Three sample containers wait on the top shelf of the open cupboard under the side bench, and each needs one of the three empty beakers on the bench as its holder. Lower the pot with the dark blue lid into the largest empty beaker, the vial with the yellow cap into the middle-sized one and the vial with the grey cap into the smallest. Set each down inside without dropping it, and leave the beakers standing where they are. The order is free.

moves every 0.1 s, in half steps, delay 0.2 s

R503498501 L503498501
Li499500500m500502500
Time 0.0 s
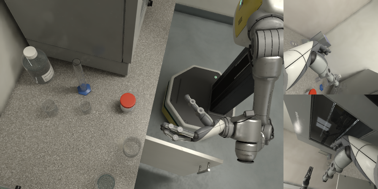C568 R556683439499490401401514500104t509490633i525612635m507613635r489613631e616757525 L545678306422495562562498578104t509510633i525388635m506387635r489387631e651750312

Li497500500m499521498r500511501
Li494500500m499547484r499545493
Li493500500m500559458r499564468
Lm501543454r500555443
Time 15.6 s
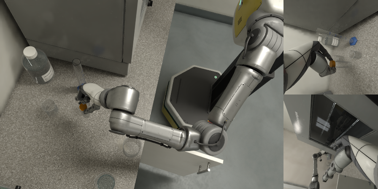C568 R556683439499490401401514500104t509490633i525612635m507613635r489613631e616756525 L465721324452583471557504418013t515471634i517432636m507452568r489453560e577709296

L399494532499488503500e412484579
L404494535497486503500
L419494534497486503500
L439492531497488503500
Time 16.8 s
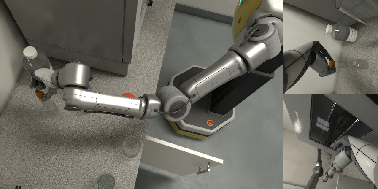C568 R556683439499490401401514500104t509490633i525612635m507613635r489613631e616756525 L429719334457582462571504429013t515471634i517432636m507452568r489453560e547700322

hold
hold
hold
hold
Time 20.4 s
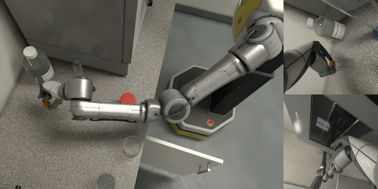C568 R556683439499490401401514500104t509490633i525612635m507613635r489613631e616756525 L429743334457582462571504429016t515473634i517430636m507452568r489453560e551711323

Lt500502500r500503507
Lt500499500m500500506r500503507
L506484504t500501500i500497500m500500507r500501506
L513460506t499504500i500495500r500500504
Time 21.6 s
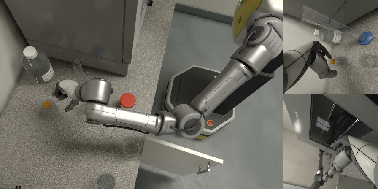C568 R556683439499490401401514500104t509490633i525612635m507613635r489613631e616756525 L449733331456584469564505423031t513482634i516417636m507453580r489457571e565713308

L612498474504516492500
L613502476504516492500e584508457
L613506478502514495500e589512463
L613510478502514495500e593514468
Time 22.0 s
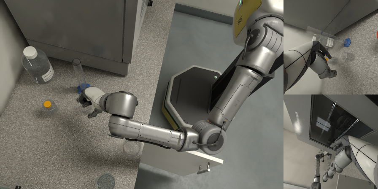C568 R556683439499490401401514500104t509490633i525612635m507613635r489613631e616756526 L472732325457587476554504416031t513482634i516417636m507453580r489457571e583714295

L612512481502512495500
L613518484501512497500
L613524489501512497500
L612528491501510497500
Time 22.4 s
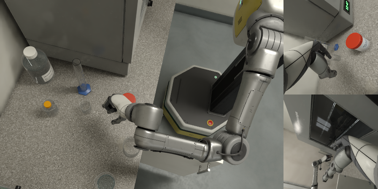C568 R556683439499490401401514500104t509490633i525612635m507613635r489613631e616756526 L496734320457588482546504411031t513482634i516417636m507453580r489457571e604717287

L609534495500508500500
L608540499498508501500e607532514
L605548502499506503500
L602556506499506503500
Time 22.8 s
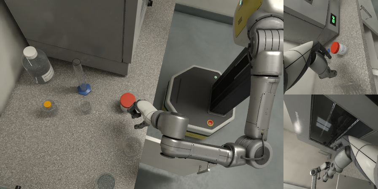C568 R556683439499490401401514500104t509490633i525612635m507613635r489613631e616756526 L519740318455588485539504408031t513482634i516417636m507453580r489457571e627721285

L593564511499504504500
L587572517498502505500
L577580523496500508500
L566588529496498508500
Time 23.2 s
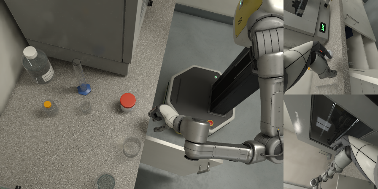C568 R556683439499490401401514500104t509490633i525612635m507613635r489613631e616756526 L540752320452587486535504406031t513482634i516417636m507453580r489457571e650729292

L551592535496496508500
L535598538497494510500
L518600543497492510500
L499602543497490510500
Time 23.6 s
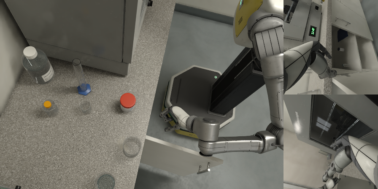C568 R556683439499490401401514500104t509490633i525612635m507613635r489613631e616756525 L553770325447583483536504407031t513482634i516417636m507453580r489457571e669737307

L480598544496490508500
L466596540496490508500
L453590534496490508500
L443586529496490506500
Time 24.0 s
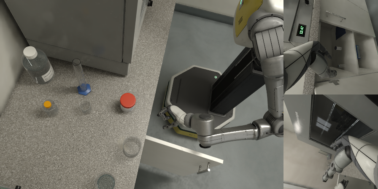C568 R556683439499490401401514500104t509490633i525612635m507613635r489613631e616756525 L553792334443579478542505409031t513482634i516417636m507453580r489457571e674749324

L432580525497490503500
L425576521497490503500
L418568515497490503500
L412560511499490503500
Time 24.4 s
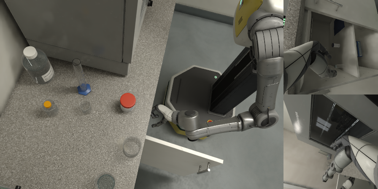C568 R556683439499490401401514500104t509490633i525612635m507613635r489613631e616756525 L540811340441576471548505413031t513482634i516417636m507453580r489457571e663759335

L407552506499490503500
L401548504499490503500
L398542501499490503500
L399534498498490501500
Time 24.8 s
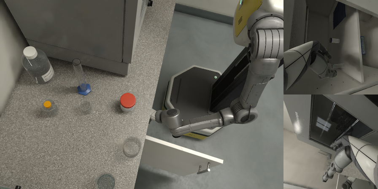C568 R556683439499490401401514500104t509490633i525612635m507613635r489613631e616756525 L522825342442574466554505416031t513482634i516417636m507453580r489457571e645767341

L407526495498492501500
L423516494500494500500
L449508495
L477500496500496500500
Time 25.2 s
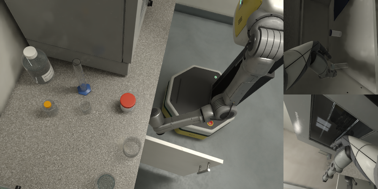C568 R556683439499490401401514500104t509490633i525612635m507613635r489613631e616756525 L500834343443573462559504420031t513482634i516417636m507453580r489457571e622769346

hold
hold
hold
hold
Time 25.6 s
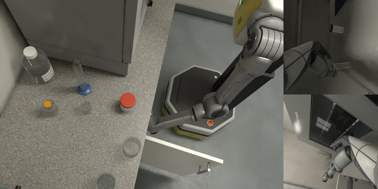C568 R556683439499490401401514500104t509490633i525612635m507613635r489613631e616756525 L494835342444573461561504421031t513482634i516417636m507453580r489457571e615768347

hold
L499498498
hold
hold
hold
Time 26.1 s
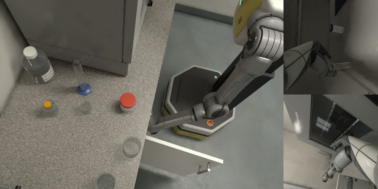C568 R556683439499490401401514500104t509490633i525612635m507613635r489613631e616756525 L493835342444573461561504421031t513482634i516417636m507453580r489457571e615768347

L489506498
L476514494501500502500
L468516493
L469516492t500497500i500502500
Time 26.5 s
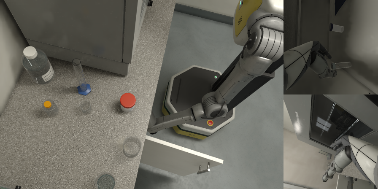C568 R556683439499490401401514500104t509490633i525612635m507613635r489613631e616756525 L492836341444573461561505421031t513482634i516417636m507453580r489457571e613768347

L471510491
L478506491t501493499i501507499m500500499r500500499
L485502493t500498500i500503500m499500500r501500500
L492500495t500496499i500504499r500500499
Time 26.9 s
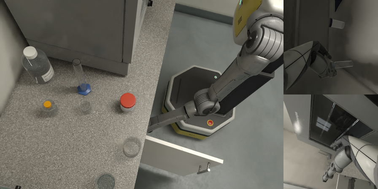C568 R556683439499490401401514500104t509490633i525612635m507613635r489613631e616756525 L485840339444573461561505421028t514479634i516418636m507453580r489457571e604767350

L495498498t500501500i499500500m500500501r500500501
Lt500498500i499503500
L502498499t501497501i500503501
Li500504500
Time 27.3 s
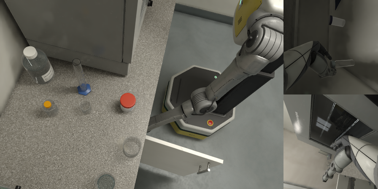C568 R556683439499490401401514500104t509490633i525612635m507613635r489613631e616756525 L483840338444573461561505421022t514476634i516422635m507453580r489457571e600766351

Lt500496500i500505500
Lt501495500i500506500
Lt501495500
Li500506500
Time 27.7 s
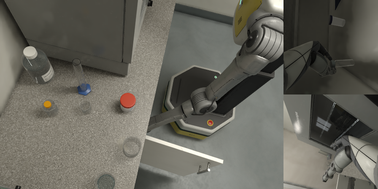C568 R556683439499490401401514500104t509490633i525612635m507613635r489613631e616756525 L483840338444573461561505421016t515472634i516427635m507453580r489457572e600766351

Lt500501500i500502500
Lt500496499i501506499m500500499r500500499
Lt501491497i502509497m500500497r500500497
Lt501487496i502511496m500500496
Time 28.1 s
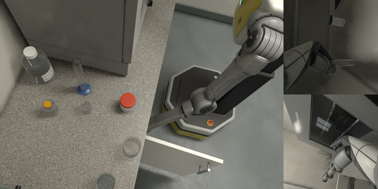C568 R556683439499490401401514500104t509490633i525612635m507613635r489613631e616756525 L483840338444573461561505421013t515471635i516430636m507453580r489457572e600766351

Lt501488497r500500497
Lt501488497i501511497m500500497r500500497
Lt501488497m500500497r500500497
Lt501488497m500500497r500500497
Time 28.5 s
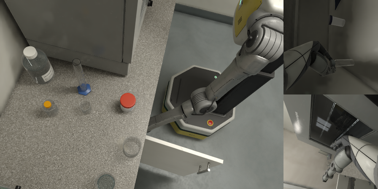C568 R556683439499490401401514500104t509490633i525612635m507613635r489613631e616756525 L483840338444573461561505421011t515469634i517431635m507453577r489456568e600766351

Lt501488497m500500497r500500497
Lt501488498m500500497r500499497
Lt501489498m500500497r500499497
Lt501489497m500500497r500499497
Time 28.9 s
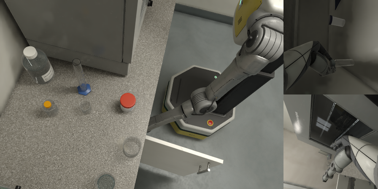C568 R556683439499490401401514500104t509490633i525612635m507613635r489613631e616756525 L483840338444573461561505421011t515469634i517431635m507453573r489456564e600766351

Lt501488497m500500497r500499498
hold
Lt501489497m500499498r500498499
L510490503
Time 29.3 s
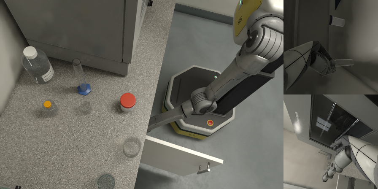C568 R556683439499490401401514500104t509490633i525612635m507613635r489613631e616756525 L483840338444573461561505421010t515469634i516431635m507453569r489455561e600766351

L522480507500502500500
L543474508t501489497
L568474505500504500500t501489497e581514477
L590476501500506500500t501489497i502512497e599512479
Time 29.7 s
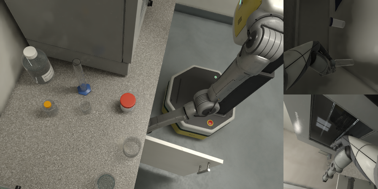C568 R556683439499490401401514500104t509490633i525612635m507613635r489613631e616756525 L485839339444573461561505421011t515469634i516431635m507452568r489453560e603767349

L603474497501508502500t501489497
L606468493501508502500t501489497
L605464492501508502500t501489497
L604456492500508500500t501489497
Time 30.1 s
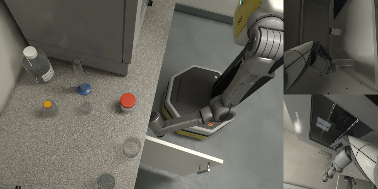C568 R556683439499490401401514500104t509490633i525612635m507613635r489613631e616756525 L505833339442573464558505418011t515469634i517431636m507452568r489453560e623769343

L601450491500508500500t501489497
L595442491500506500500t501489497
L588434489500506500500t501489497
L583424489501506502500t501489497
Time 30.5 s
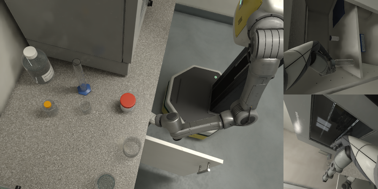C568 R556683439499490401401514500104t509490633i525612635m507613635r489613631e616756525 L526824337441573466553505415011t515469634i517431636m507452568r489453560e646766338

L577418489501508502500t501489497
L567412486500508500500t501489497
L560408484500506500500
L551402483500508500500
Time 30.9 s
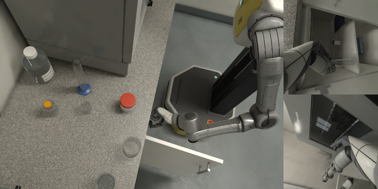C568 R556683439499490401401514500104t509490633i525612635m507613635r489613631e616756525 L543808335439573469549505413011t515469634i517431636m507452568r489453560e665758333

L543396482500508500500
L531394480500510500500
L522392479500510500500
L511390477500512500500
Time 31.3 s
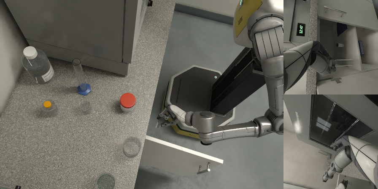C568 R556683439499490401401514500104t509490633i525612635m507613635r489613631e616756525 L553787332438573472545504411011t515469634i517431636m507452568r489453560e677748325

L502390476500512500500
L491390476501512502500
L481390477501514502500
L468394477500516500500
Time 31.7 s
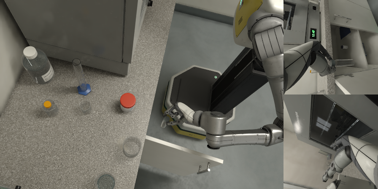C568 R556683439499490401401514500104t509490633i525612635m507613635r489613631e616756525 L555765327436574478537504407011t515469634i517431636m507452568r489453560e678737312

L456400478500516500500
L441406479501516502500
L430416483501516502500
L419428487499518503500
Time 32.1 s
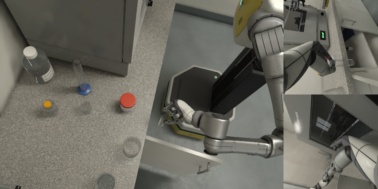C568 R556683439499490401401514500104t509490633i525612635m507613635r489613631e616756525 L547743323434574486526505404011t515469634i517431636m507452568r489453560e667727297

L410442492499518503500
L404456499499516503500
L400466505500516500500e379482482
L396474508499516503500e376486494
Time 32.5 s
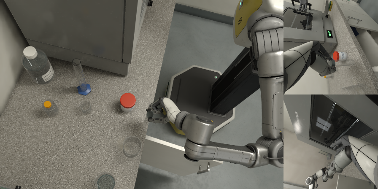C568 R556683439499490401401514500104t509490633i525612635m507613635r489613631e616756525 L528730321433574495513505401011t515469634i517431636m507452568r489453560e644720286

L396482512499514503500e384488502
L397488516499512503500e384488510
L397490520501510502500e385490518
L396490525501508502500e386490526
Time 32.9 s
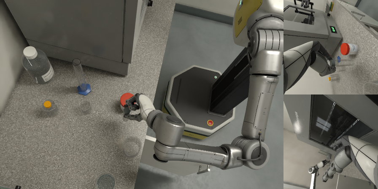C568 R556683439499490401401514500104t509490633i525612635m507613635r489613631e616756526 L506725323432574502502505400011t515469634i517431636m507452568r489453560e618716284

L398492531498508501500e389490534
L400492536498506501500e392492541
L404492541499504503500e398494548
L417492541
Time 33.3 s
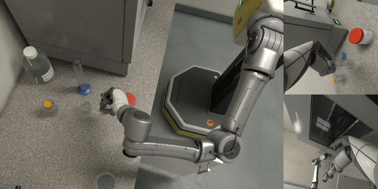C568 R556683439499490401401514500104t509490633i525612635m507613635r489613631e616756526 L483724328433574507495505400011t515469634i517431636m507452568r489453560e594713289

L435492537
L458494526
L482496515
L498498507500500500500
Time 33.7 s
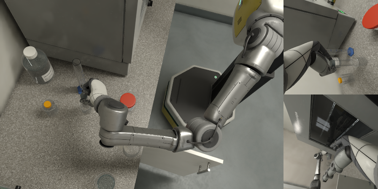C568 R556683439499490401401514500104t509490633i525612635m507613635r489613631e616756525 L466722335433573508493505400011t515469634i517431636m507452568r489453560e576711298

hold
hold
hold
L507510502
L511522500
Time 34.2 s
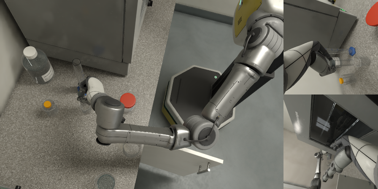C568 R556683439499490401401514500104t509490633i525612635m507613635r489613631e616756525 L465722336433573508493505400011t515469634i517431636m507452568r489453560e573711300

L508532499
L504540501
L503550503
L503552503
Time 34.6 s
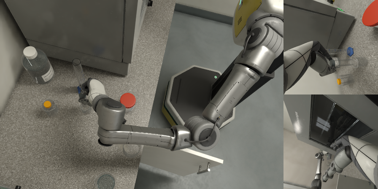C568 R556683439499490401401514500104t509490633i525612635m507613635r489613631e616756526 L466727336432573508493505400011t515469634i517431636m507452568r489453560e575713299

L503544501
L503536501
L503524501
L503514501
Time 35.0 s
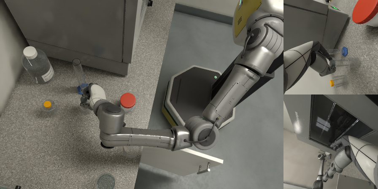C568 R556683439499490401401514500104t509490633i525612635m507613635r489613631e616756526 L466738336433573508493505400011t515469634i517431636m507452568r489453560e577718301

L503506503
L503504503
hold
hold
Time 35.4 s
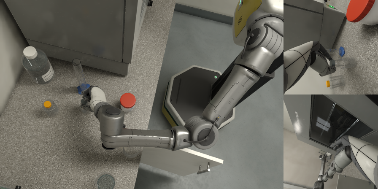C568 R556683439499490401401514500104t509490633i525612635m507613635r489613631e616756526 L465742336433573508493505400011t515469634i517431636m507452568r489453560e577720302

hold
Lt501494499i501506499
Lt500499500i500501500
Lt500501500i500499500
hold
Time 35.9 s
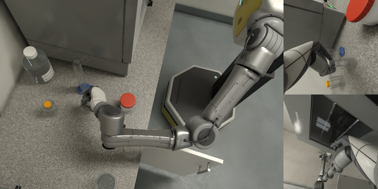C568 R556683439499490401401514500104t509490633i525612635m507613635r489613631e616756525 L466742336432573508493505400011t515469634i517431636m507452568r489453560e577720302

Lt500501500i500499500
Lt500501500i500499500
Lt499504500i500495500
Li500496500
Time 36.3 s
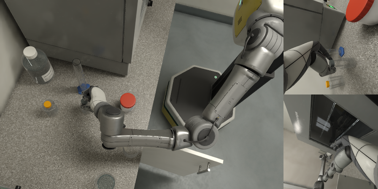C568 R556683439499490401401514500104t509490633i525612635m507613635r489613631e616756525 L465742336433573508493505400014t515471634i517429636m507452568r489453560e577720302

Li500496500m500501504r500501503
Lt500501500m500502507r500503506
L507484502t500501500i500498500m499501509r500503507
L513460502t499505500i500495500m499500507r500502507e498490494
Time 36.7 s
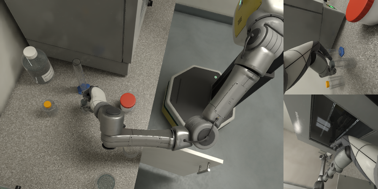C568 R556683439499490401401514500104t509490633i525612635m507613635r489613631e616756526 L466742336433573508493505400020t514474634i517425636m507453570r489454562e577720302

L528450501t499508500i500492500m500499505r500501505
L547460500499502498500t498510500i499490500
L571476502500504494500t498511500i499489500m500500502r500500502
L591484503499506492500t499509500i500491500
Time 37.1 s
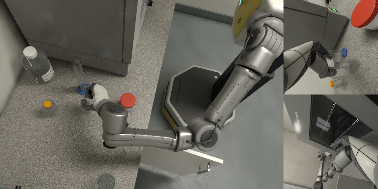C568 R556683439499490401401514500104t509490633i525612635m507613635r489613631e616756526 L469735336433574508493504400028t514480634i517418636m507453578r489457570e579718300

L604492505499506492500
L608496505501506491500e575500466
L611504507500506489500e577504472
L609510507498506490500
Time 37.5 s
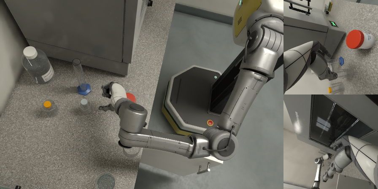C568 R556683439499490401401514500104t509490633i525612635m507613635r489613631e616756526 L489733337437577509490504401043t512490634i516408636m507453580r489457571e592716291

L609516507499504492500
L608524510500504494500
L606532510500504494500
L602538512500504494500e585520501
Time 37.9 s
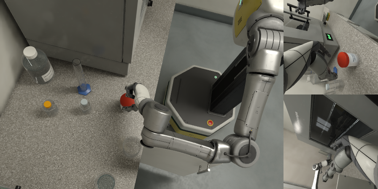C568 R556683439499490401401514500104t509490633i525612635m507613635r489613631e616756526 L511736338441580510488504401044t512490634i516408636m507453580r489457571e610716285

L598546513
L595554516501502496500
L592562518
L583568519
